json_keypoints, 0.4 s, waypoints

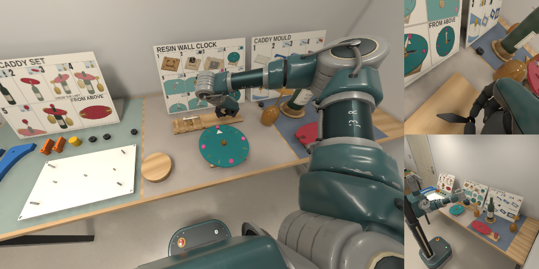R 533 -229 44, 0 -1 -100, 17 -99 1, 3, tips 18 34 106, 18 57 108, 6 45 62, -10 42 56, -22 42 51. Base. Head -14 53. Camera 126 -21 494, 59 -14 -80, -24 -97 0
{"arm": {"points": [533.3, -228.0, 164.3, 531.5, -218.1, 44.2, 535.4, -240.5, 44.4], "thumb": [18.0, 33.7, 106.5], "index": [18.4, 57.2, 107.9], "middle": [6.4, 45.4, 62.4], "ring": [-10.4, 42.1, 56.3], "little": [-21.7, 41.6, 51.4]}, "base": [0.0, 0.0, 0.000], "head": [-0.240, 0.921]}

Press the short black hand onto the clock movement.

{"arm": {"points": [504.1, -216.5, 176.8, 506.2, -207.3, 56.8, 500.6, -226.5, 56.9], "thumb": [18.4, 38.8, 104.2], "index": [19.2, 52.4, 105.3], "middle": [6.4, 45.0, 62.4], "ring": [-10.6, 42.3, 56.0], "little": [-21.3, 41.7, 51.5]}, "head": [-0.238, 0.920]}
